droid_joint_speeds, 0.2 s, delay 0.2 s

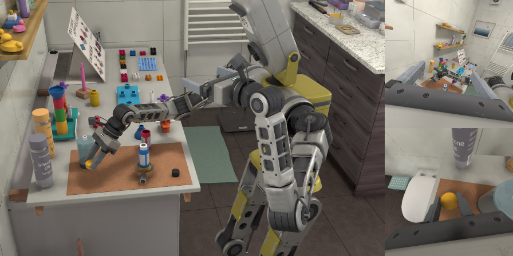R joints 37 32 -29 89 -146 68 15, 612 -246 84, 65 12 -75, 18 -98 0, 38. L joints 66 43 -2 116 -70 74 1, 365 145 544, 31 -95 -7, -95 -31 0, 110. Torso joints 458. Base. Camera 809 1097 1015, -34 -79 -51, -92 39 2

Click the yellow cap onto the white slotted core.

[-0.22, 0.42, 0.24, 0.84, 0.47, 0.30, 0.01, 0.74, 0.00, 0.00, 0.00, 0.00, 0.00, 0.00, 0.00, 0.00, 0.000, 0.000, 0.000, 0.00]
